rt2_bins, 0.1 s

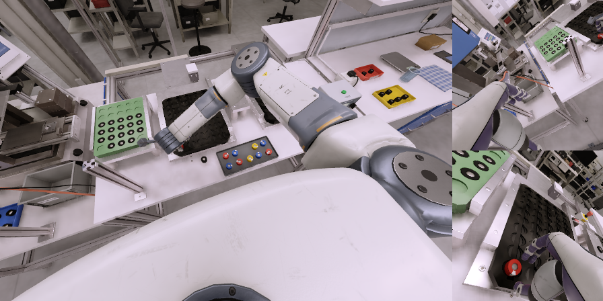R 523 25 931, 0 0 -100, 96 -29 0, 39, tips 15 19 124, 23 72 126, 7 75 125, -10 40 64, -21 39 59. L 163 496 1257, 0 0 -100, -100 0 0, 96, tips 15 12 123, 21 -106 124, 4 -106 125, -13 -107 122, -28 -104 102. Base. Head -23 62. Camera 110 -25 1537, 43 -19 -88, -39 -92 0

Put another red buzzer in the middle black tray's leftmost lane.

0 121 111 129 128 128 103 163 128 129 128 128 128 128 128 128 128 128 128 128 128 128 128 128 128 128 128 128 128 0 128 128 128 128 128 128 128 128 128 128 128 128 128 128 128 128 128 128 128 128
